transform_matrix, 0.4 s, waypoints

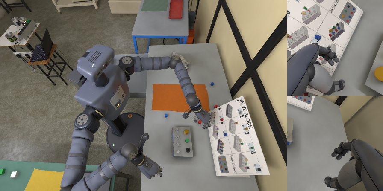R 469 -259 1040, 0 0 -100, 99 -16 0, 50, tips 15 14 124, 24 79 125, 7 79 125, -10 40 66, -22 39 60. L 640 120 956, 1 0 -100, -97 23 -1, 45, tips 15 -17 124, 23 -77 125, 7 -77 125, -10 -40 66, -21 -39 59. Base. Camera 535 -314 1919, -30 43 -85, 89 44 -10
right matrix: 0.157 0.988 0.004 0.469 0.988 -0.157 -0.005 -0.259 -0.004 0.004 -1.000 1.040; gripper: 0.050; thumb: 0.015 0.014 0.124; index: 0.024 0.079 0.125; middle: 0.007 0.079 0.125; ring: -0.010 0.040 0.066; little: -0.022 0.039 0.060
left matrix: -0.235 -0.972 0.007 0.640 -0.972 0.235 -0.003 0.120 0.001 -0.007 -1.000 0.956; gripper: 0.045; thumb: 0.015 -0.017 0.124; index: 0.023 -0.077 0.125; middle: 0.007 -0.077 0.125; ring: -0.010 -0.040 0.066; little: -0.021 -0.039 0.059
base: 0.000 0.000 0.000

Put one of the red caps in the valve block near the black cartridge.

right matrix: 0.157 0.988 0.004 0.469 0.988 -0.157 -0.005 -0.259 -0.005 0.005 -1.000 1.040; thumb: 0.015 0.015 0.124; index: 0.024 0.080 0.125; little: -0.021 0.039 0.060
left matrix: -0.227 -0.974 -0.001 0.645 -0.974 0.227 0.001 0.172 -0.001 0.001 -1.000 0.926; thumb: 0.015 -0.018 0.124; index: 0.023 -0.076 0.125; middle: 0.006 -0.077 0.125
